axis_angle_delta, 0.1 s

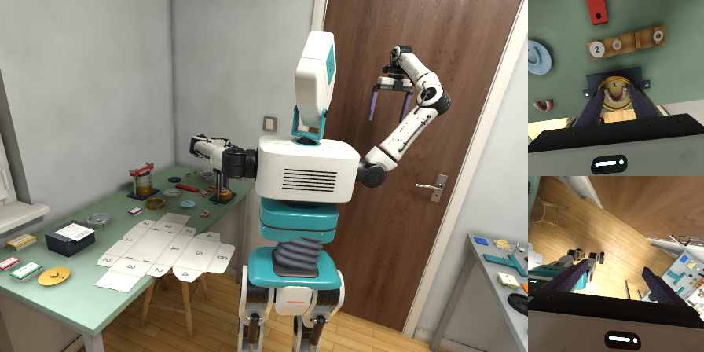R 331 -385 1358, 0 0 -100, 0 -100 0, 128. L 595 323 853, -1 0 -100, 92 -40 0, 56. Base. Camera -926 209 1566, 92 -7 -38, -4 -100 9

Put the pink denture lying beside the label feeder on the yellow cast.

right position: 0.0 0.0 0.0
left position: 0.0 0.1 0.0; gripper: 7.1
base: 0.0 0.0 0.0
